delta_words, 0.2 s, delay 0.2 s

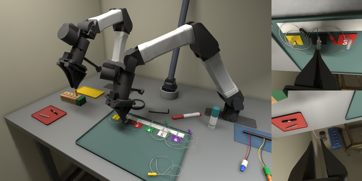R -264 283 599, -32 78 -53, 86 -1 -52, 19. L -54 394 520, -27 93 -26, 69 1 -72, 1. Camera 422, 0 46 89, 100 1 0

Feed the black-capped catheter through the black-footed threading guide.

R right 0 tipaway 0 close 1 L right 5 down 1 away 4 ccw 6 open 13
